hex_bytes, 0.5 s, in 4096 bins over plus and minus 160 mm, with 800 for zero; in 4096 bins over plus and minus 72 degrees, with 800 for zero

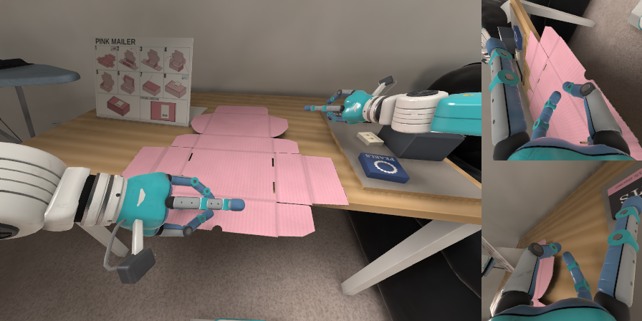R 280 192 499, -33 29 90, 3 96 -29, 7, tips 0 -10 123, 95 0 109, 0 10 123, -96 0 109. L -58 241 165, 74 59 33, -4 52 -85, 8, tips 0 11 123, 92 0 112, 0 -11 123, -93 0 111. Base. Head 2 40. Camera 1035, 0 64 77, 100 0 0

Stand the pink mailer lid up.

6C28E8A8B88680C630F0980080080080080080080080080080080080079484586C803800805EF58008008008008008008008008007F28007EF800800800800800
